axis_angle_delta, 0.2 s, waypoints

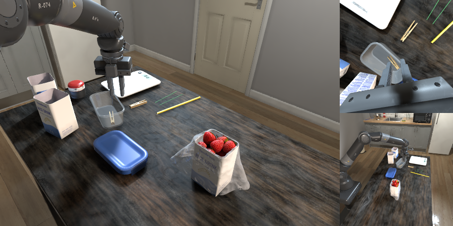R 462 -555 93, 0 0 -100, -73 -69 0, 24. Camera -142 -191 483, 57 -59 -57, -71 -70 2

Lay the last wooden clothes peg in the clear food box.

position: 0.0 -2.7 -0.6; rotation: 0.00 0.00 -1.00 14.6; gripper: 4.0
